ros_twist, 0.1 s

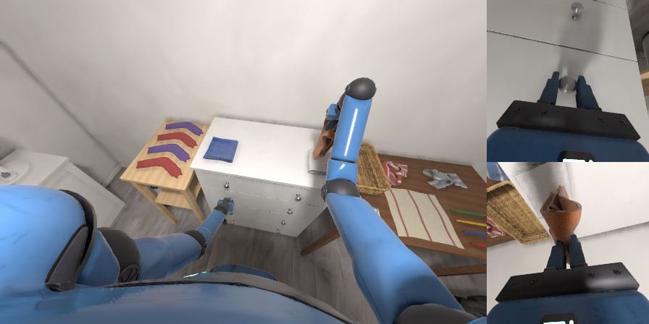R 727 -245 626, 38 -4 -92, 10 99 0, 13. L 541 204 69, 64 1 -77, -1 100 0, 34. Base. Head 11 52. Camera 105 17 1084, 61 12 -78, 20 -98 0

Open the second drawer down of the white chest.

right_twist: {linear: {x: 0.000, y: 0.000, z: 0.000}, angular: {x: 0.00, y: 0.00, z: 0.00}}
right_gripper: {position: 0.007}
left_twist: {linear: {x: -0.026, y: 0.001, z: 0.000}, angular: {x: 0.00, y: 0.00, z: 0.00}}
left_gripper: {position: 0.024}
cmd_vel: {linear: {x: 0.000, y: 0.000}, angular: {z: 0.00}}
head: {pan: 0.00, tilt: 0.00}
